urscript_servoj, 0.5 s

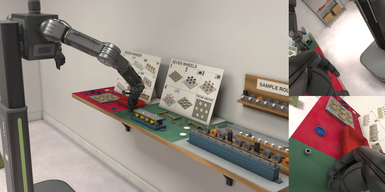R joints 61 54 -102 73 132 -33 -85, 482 -282 14, 0 -1 -100, 34 94 0, 3, tips 13 30 104, 20 45 105, 5 46 105, -8 33 53, -18 33 48. L joints 87 94 -112 112 121 -65 -94, 313 357 180, 0 0 -100, 14 99 0, 18, tips 13 -18 104, 13 -61 106, 6 -37 62, -8 -34 55, -18 -33 50. Torso joints 825. Base. Camera -619 -1915 640, 57 78 -27, 81 -59 1
servoj([1.0568, 0.9446, -1.7867, 1.2823, 2.3053, -0.5846, -1.4797]) # right
rq_move(245) # right
set_thumb([0.013, 0.030, 0.104]) # right
set_index([0.020, 0.045, 0.105]) # right
set_middle([0.005, 0.046, 0.105]) # right
set_ring([-0.008, 0.033, 0.053]) # right
set_little([-0.018, 0.033, 0.048]) # right
servoj([1.5262, 1.6337, -1.9510, 1.9633, 2.1071, -1.1311, -1.6463]) # left
rq_move(198) # left
set_thumb([0.013, -0.018, 0.104]) # left
set_index([0.013, -0.061, 0.106]) # left
set_middle([0.006, -0.037, 0.062]) # left
set_ring([-0.008, -0.034, 0.055]) # left
set_little([-0.018, -0.033, 0.050]) # left
set_torso([0.825])
set_base([0.000, 0.000, 0.0000])

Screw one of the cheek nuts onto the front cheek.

servoj([1.2226, 1.0367, -1.8759, 1.4515, 2.2345, -0.5949, -1.3311]) # right
rq_move(255) # right
set_thumb([0.013, 0.035, 0.102]) # right
set_index([0.020, 0.043, 0.104]) # right
set_middle([0.005, 0.044, 0.104]) # right
set_ring([-0.008, 0.033, 0.051]) # right
set_little([-0.018, 0.033, 0.046]) # right
servoj([1.5266, 1.6350, -1.9502, 1.9658, 2.1036, -1.1310, -1.6431]) # left
rq_move(199) # left
set_thumb([0.013, -0.018, 0.105]) # left
set_index([0.012, -0.060, 0.105]) # left
set_ring([-0.008, -0.034, 0.054]) # left
set_little([-0.017, -0.033, 0.050]) # left
set_base([0.000, 0.000, 0.0005])
